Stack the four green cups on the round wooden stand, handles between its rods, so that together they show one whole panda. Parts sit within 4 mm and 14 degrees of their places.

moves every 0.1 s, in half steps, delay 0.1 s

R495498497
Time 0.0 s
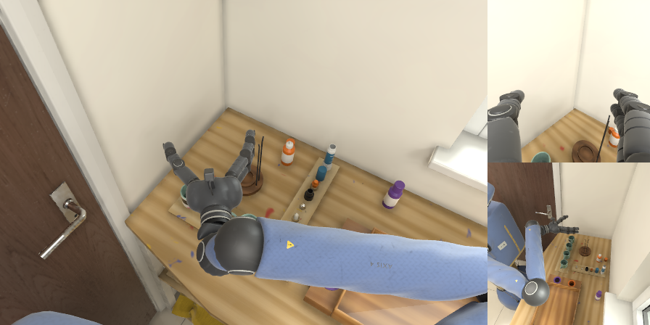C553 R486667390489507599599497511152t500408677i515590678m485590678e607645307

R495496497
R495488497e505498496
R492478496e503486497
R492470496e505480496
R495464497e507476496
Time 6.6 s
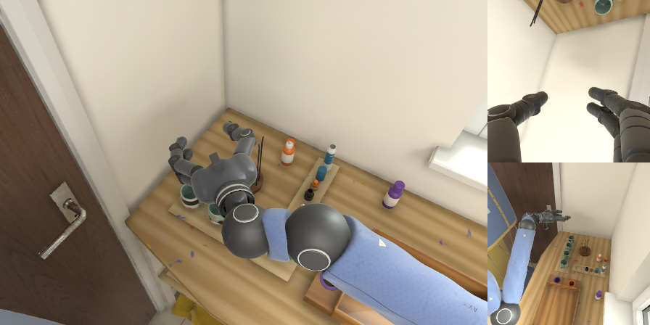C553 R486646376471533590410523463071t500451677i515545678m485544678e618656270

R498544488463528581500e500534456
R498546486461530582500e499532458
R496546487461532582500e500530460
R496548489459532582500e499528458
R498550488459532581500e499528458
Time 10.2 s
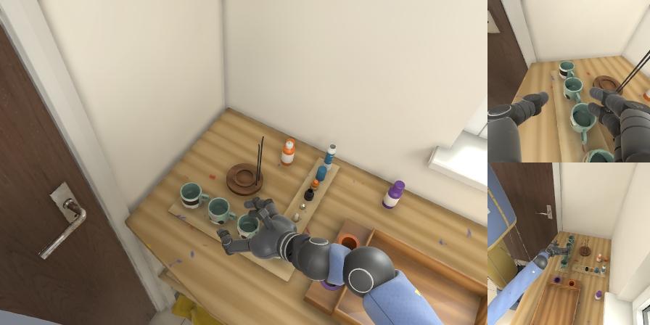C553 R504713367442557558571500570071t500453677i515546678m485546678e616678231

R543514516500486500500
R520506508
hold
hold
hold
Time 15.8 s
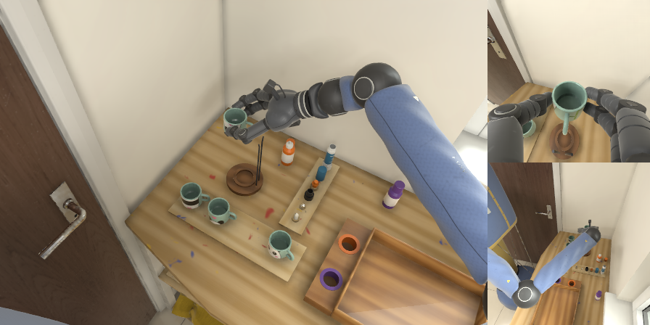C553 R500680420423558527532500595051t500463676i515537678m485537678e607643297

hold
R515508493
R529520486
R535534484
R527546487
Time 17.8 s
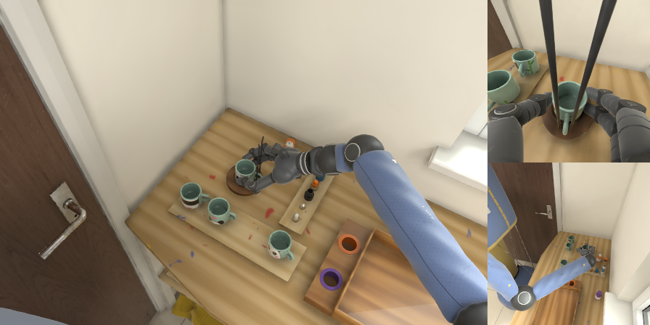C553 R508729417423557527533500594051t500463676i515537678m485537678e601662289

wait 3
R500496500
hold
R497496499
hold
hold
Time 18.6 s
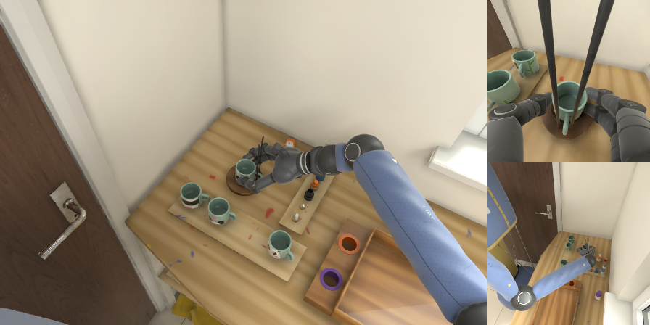C553 R508729417423557527533500594051t500463676i515537678m485537678e601662289

R498500501
R498502501t500511498i500491498m500491498
Rt500504499i500497499m500497499
R497500499t500499500i500501500m500501500
Rt500498500i500502500m500502500
Rt500497500i500503500m500503500
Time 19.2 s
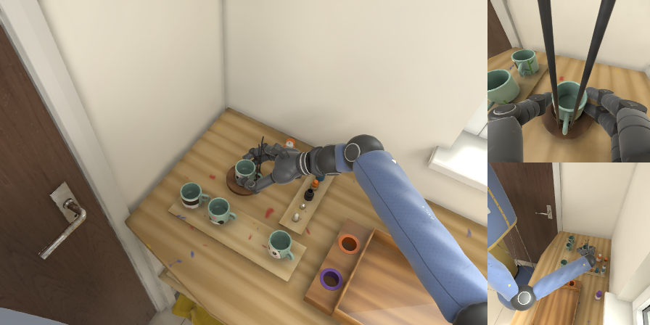C553 R508730417423557527533500594054t500461677i515538678m485538678e601662289

Rt500496500i500504500m500504500
Rt500492500i500508500m500508500
Ri500506500m500506500
hold
hold
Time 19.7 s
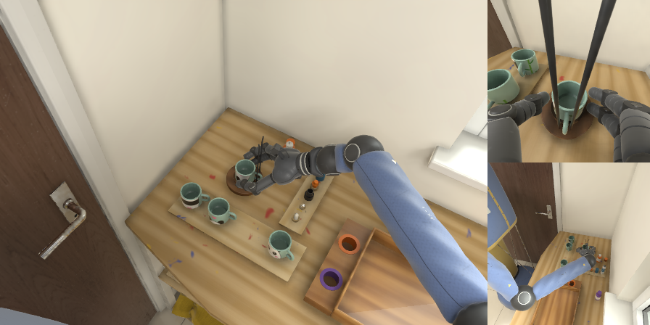C553 R508730417423557527533500594069t500453677i515545678m485545678e601663289

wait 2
R497476499
R497452499
R498424501
R497408499
R496396499e522456510
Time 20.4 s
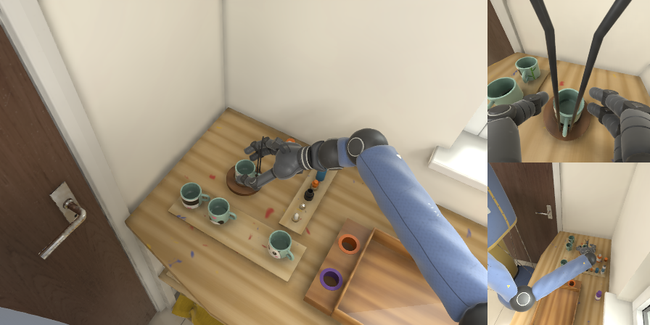C553 R508721417423557527533500594070t500453677i515546678m485545678e603660289

R496390499
R496392499
R492394496
R474408483499498496500
R448426470498500494500e508468512
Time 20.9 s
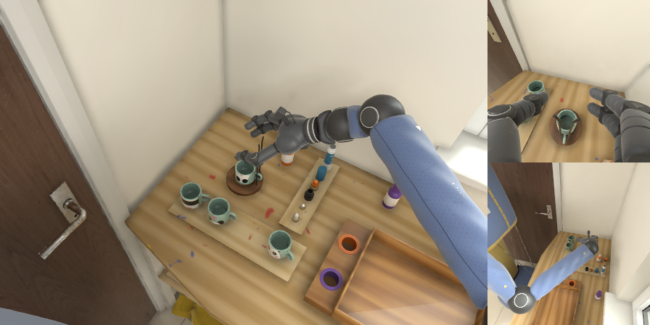C553 R507694416423558527533500594070t500453677i515546678m485546678e609650290

R425466457495500491500
R416504449494500489500
R419542452497500490500
R432566459498500492500
R440580463498500492500
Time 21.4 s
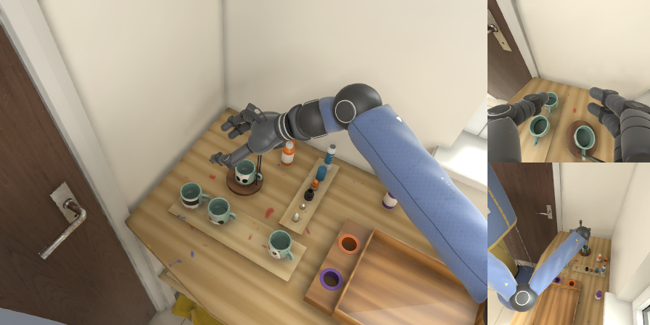C553 R491689406428564526534500594070t500453677i515546678m485546678e607648292

R445584465498500492500e477540499
R448580469498502492500
R453572473498502492500
R462558479
R472540486499500496500
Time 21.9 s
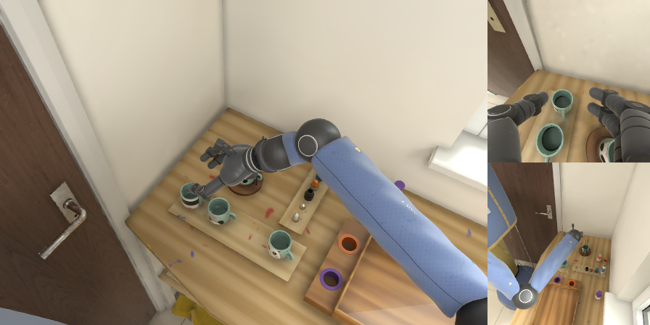C553 R477710398432569525534500594070t500453677i515546678m485546678e601659292

R485520492
hold
hold
hold
R490518501500502500500
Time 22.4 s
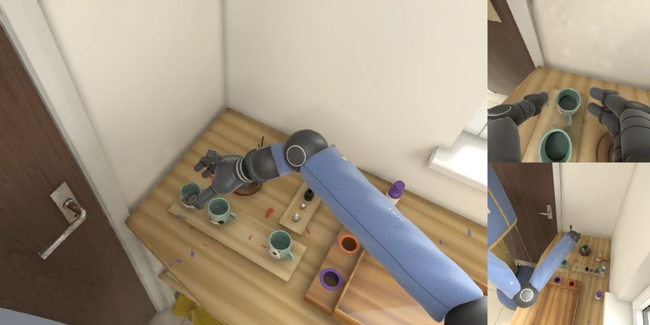C553 R474715396434571525534500594070t500453677i515546678m485546678e599662292

R481538506
R479552507500502500500e481524500
R485552505t500503500i500497500m500497500e485520499
R490550501499502498500t500504500
R494540500t500502500i500498500m500498500
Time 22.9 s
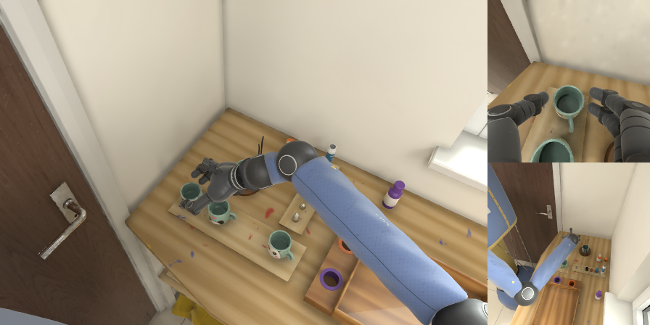C553 R471727397434571525535500593068t500454677i515545678m485545678e596667292

R496520501t500505500i500496500m500496500
R497506499t500501500i500499500m500499500
Rt500499500
Rt500498500i500501500m500501500
Rt500505500i500496500m500496500
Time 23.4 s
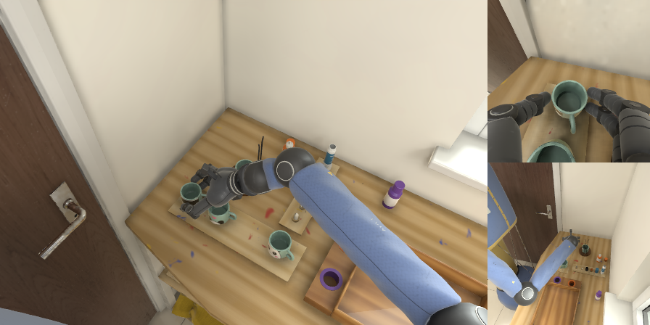C553 R470731397434571525536500593063t500456677i515542678m485542678e594669291

Rt500505500i500495500m500495500
Rt500505500i500495500m500495500
Rt500505500i500495500m500495500
Rt500505500i500495500m500495500
Rt500501500i500499500m500499500
Rt500506499i500496499m500496499
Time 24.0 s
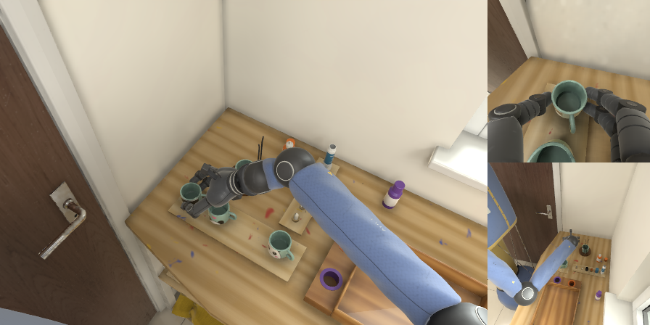C553 R470731397434571525536500593053t500462677i515537678m485537678e594669291

Rt500512497i500492498m500492498
Rt500516495i500488497m500488497
Rt500515496
Rt500515496i500488497m500487497
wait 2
R498476501
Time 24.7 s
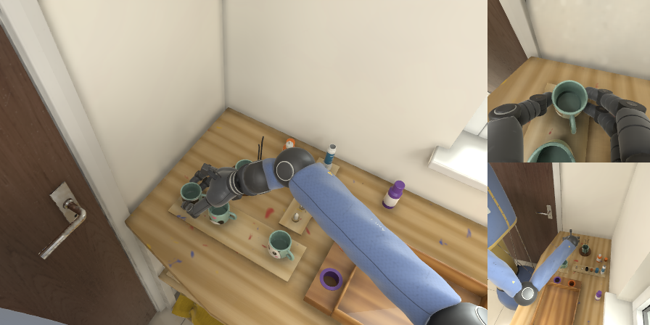C553 R470731397434571525536500593050t500464676i515536678m485536678e594669291

R498450501
R506420506500502500500
R514404512500504500500e522454516
R528398522500506500500e526444517
R540402531500508500500e528444514
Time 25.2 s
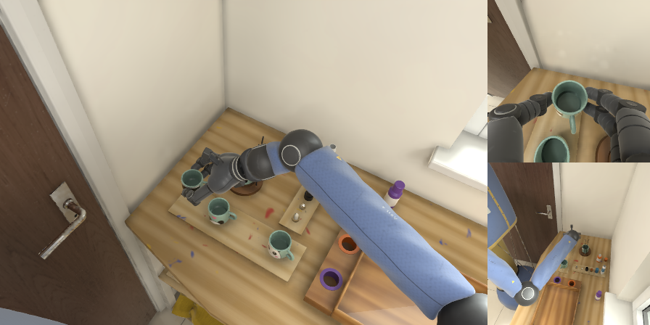C553 R473714399435571527538500592050t500464676i515536678m485536678e597664293

R550408538500510500500e525446513
R553410542500512500500e525448511
R553410542500512500500e523446512
R553414542500512500500e520448510
R557426545500512500500e518452509
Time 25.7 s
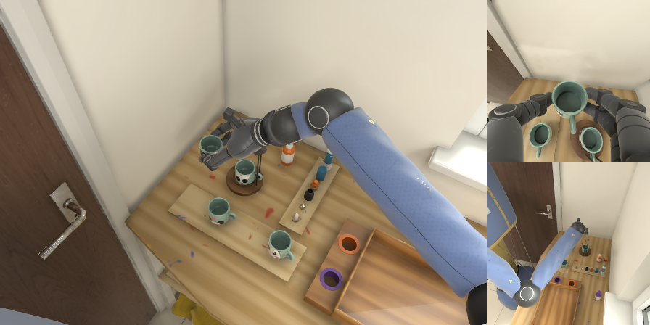C553 R485693408437571533546500589050t500464676i515536678m485536678e604649296

R558440549500512500500
R550464538500510500500
R537478530500508500500
R518492515499506498500
R504496505
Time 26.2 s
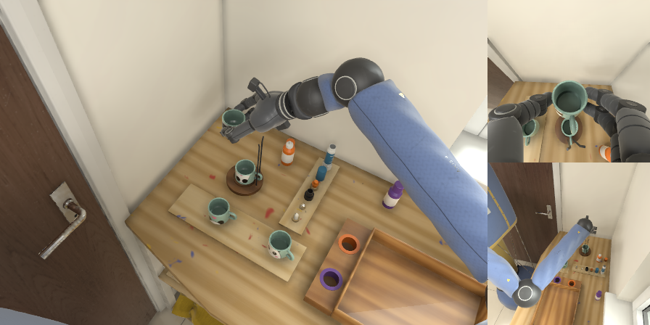C553 R500680419441571538555501584050t500464676i515536678m485536678e607641298

hold
hold
R513508494
R527520487
R535534484
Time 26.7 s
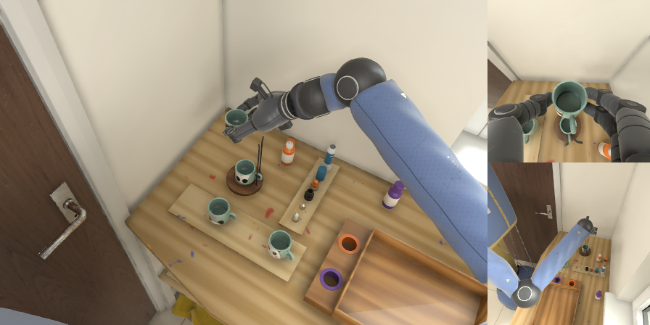C553 R502681419442571539555500583050t500464676i515536678m485536678e608640297

R529544486
R517564493502500499500e504532473
R503580497e495540478
R496590499e488546483
R496590499e487546485
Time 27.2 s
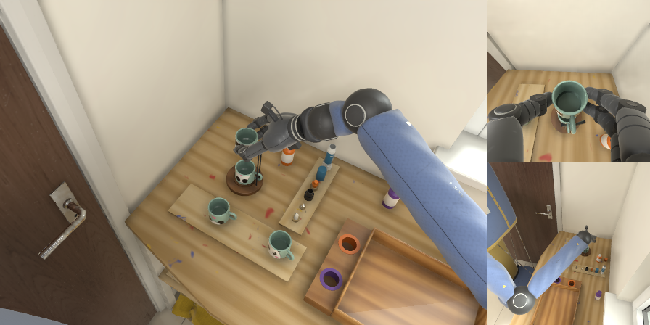C553 R507697416441571539555499583050t500464676i515536678m485536678e610647290

R498580501e487542485
R498566501500502500500e488534489
R497546499
R497530499
R497518499
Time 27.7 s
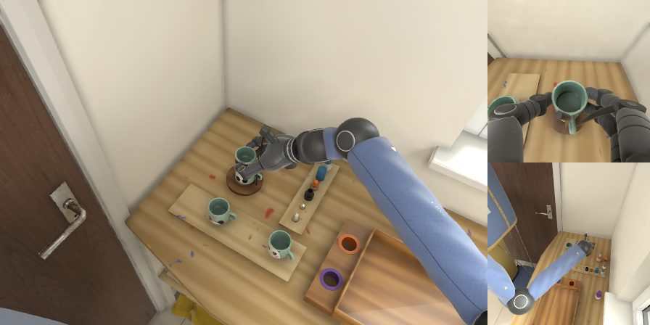C553 R507715416441571539556500583050t500464676i515536678m485536678e607657287

R497514499
hold
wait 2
Rt500511497i500491498m500490498
Rt500504499i500497499m500497499
Rt500499500i500501500m500501500
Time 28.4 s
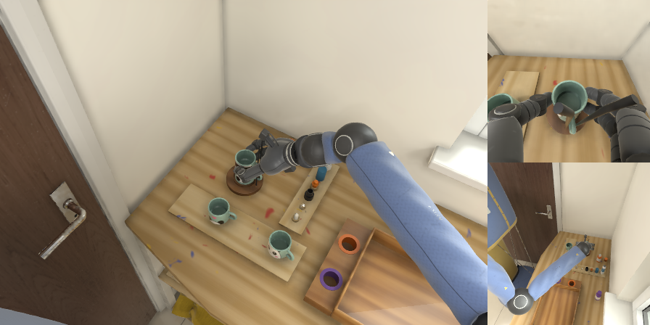C553 R507718416442571540556500583050t500463676i515536678m485536678e606659286

Rt500498500i500502500m500502500
Rt500497500i500503500m500503500
Rt500496500i500504500m500504500
Rt500492500i500508500m500508500
hold
hold
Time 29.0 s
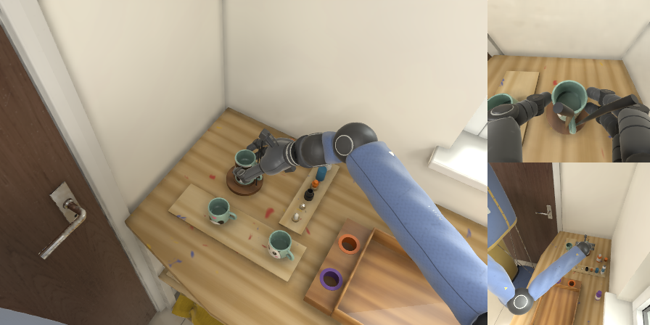C553 R507718416442571540556500583062t500457676i515541678m485542678e606659286

hold
hold
hold
R498476501
R498448501
R497416499e514460512
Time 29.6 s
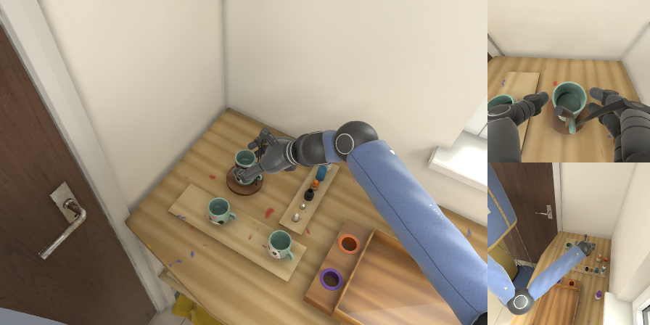C553 R507715416442571540556500583070t500453676i515546678m485546678e606658286

R495400497e516450518
R496388499e517444520
R497388499e516444518
R502388487500502500500
R509402468500504500500
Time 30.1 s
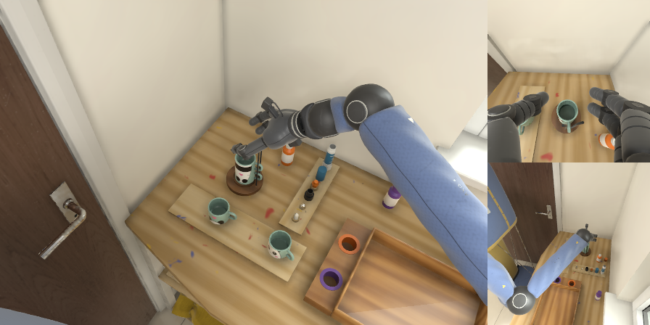C553 R508689416442571540556499583071t500453676i515546678m485546678e610646290

R521436436498510501500
R534474411498516501500
R538512402500518500500e549526398
R534538405500518500500e543536392
R531560412499516503500e531544393
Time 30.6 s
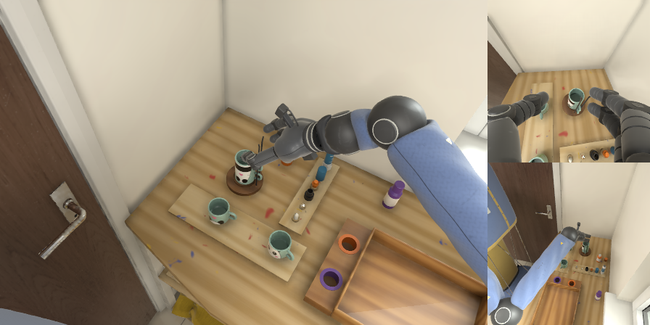C553 R515680397448571547566499575071t500453676i515546678m485546678e621643276

R529572419499514503500
R530574423500514500500
R529572421500514500500
R529572419500516500500
R529572421500516500500
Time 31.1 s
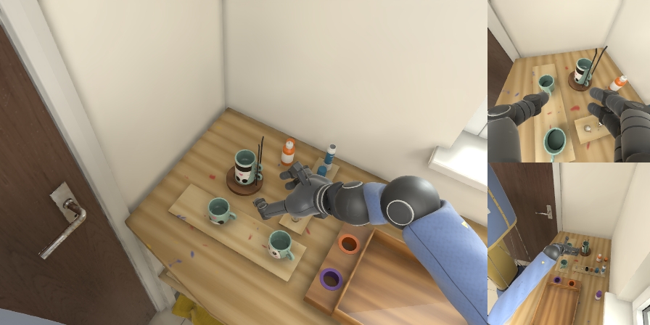C553 R524698376454571554576500565071t500453676i515546678m485546678e627655248

R528572424500514500500e507528384
R525566429500512500500
R518550446500510500500
R511534463500508500500
R505516482
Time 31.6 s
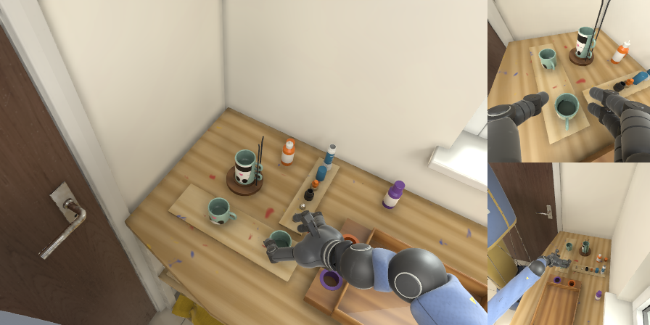C553 R531714359460571559583500556071t500453676i515546678m485546678e627662222

hold
hold
hold
R492516507
R487536513
R486552515
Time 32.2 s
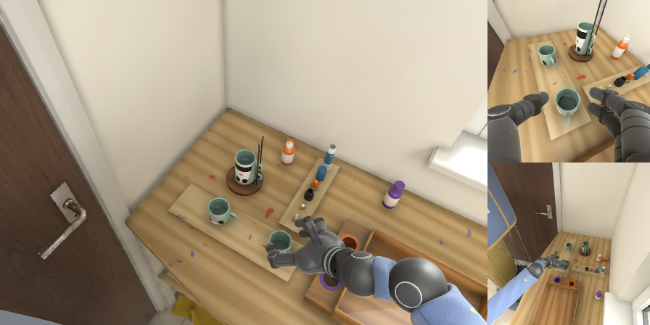C553 R531717358461571559583500555071t500453676i515546678m485546678e627664218

R489554512t500503500i500497500m500497500
R492550507t500504500e487522494
R494538502t500502500e491514492
R496520501t500505500i500496500m500496500
Rt500500501i500499500m500499500
